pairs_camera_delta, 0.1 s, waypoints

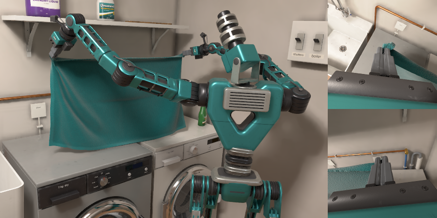R 128 -337 1814, -75 1 66, 65 -16 74, 3. L -488 -242 1330, -63 54 56, 55 -19 81, 4. Camera 627, 4 -97 -26

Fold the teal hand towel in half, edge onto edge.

R: position x=-6 y=+18 z=+18 rotation rx=-0.5 ry=+1.0 rz=-0.8 grip=-1 | L: position x=-11 y=+17 z=+12 rotation rx=+2.4 ry=-2.7 rz=+3.0 grip=-2
